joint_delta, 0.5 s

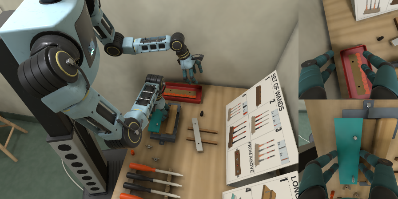R joints 24 8 -71 84 25 -85 86, 318 28 48, 0 0 -100, 95 -31 0, 49, tips 18 -32 131, 19 33 131, -19 33 131, -19 -32 131. L joints 12 13 -15 90 17 -72 70, 544 189 131, 43 -14 -89, -53 -84 -12, 66, tips 19 41 131, 19 -41 131, -19 -41 131, -19 41 131. Torso joints 851. Base. Camera 276 -602 837, 1 69 -73, 99 -10 -7

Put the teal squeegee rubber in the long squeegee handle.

R500500500500500501500505t500497500i500504500m500504500r500497500 Li500499500m500499500r500500500
